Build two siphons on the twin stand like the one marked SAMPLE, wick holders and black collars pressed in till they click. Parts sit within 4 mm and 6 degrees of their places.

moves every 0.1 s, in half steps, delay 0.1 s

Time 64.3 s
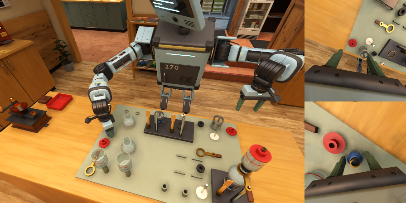C542 R433681382500600499446500584052e416624459 L608629379499600499400499506074e670588424

R500500500500500500490
R500498500500500500490
R500482500500500500490
R500460500
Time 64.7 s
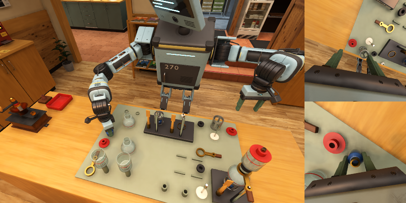C542 R433681382500600499446501584042e416624458 L608629379499600499400499506074e670588424

R502434501500498500500
R505416503500494500500
R518406509500490500500
R532408520500486500500
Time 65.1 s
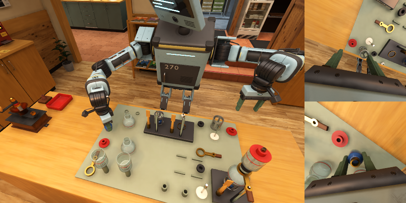C542 R433668382500600499445501583042e415619458 L607629379499600499400499506074e670588424

R551422531500484500500
R569440540500480500500e491472505
R583466549501476498500e491474505
R588484552501476498500e496486503
